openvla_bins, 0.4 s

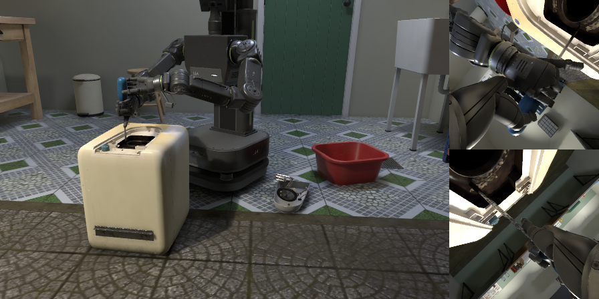R -403 -130 1258, -82 23 -52, 57 42 -71, 0, tips 53 82 65, 19 39 46, 4 32 63, -9 30 63, -24 44 68. L -357 -204 1251, -82 17 -54, 56 7 -83, 25, tips 15 -20 104, 24 -60 106, 4 -56 104, -10 -52 101, -23 -51 92. Base. Camera 779, 0 -95 -31

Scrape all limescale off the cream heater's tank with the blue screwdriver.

144 131 120 128 128 128 0 128 128 128 128 128 128 128 128 128 128 128 128 128 128 128 145 130 121 128 128 128 32 127 128 128 128 128 128 128 128 128 128 127 129 128 128 128 128 128 128
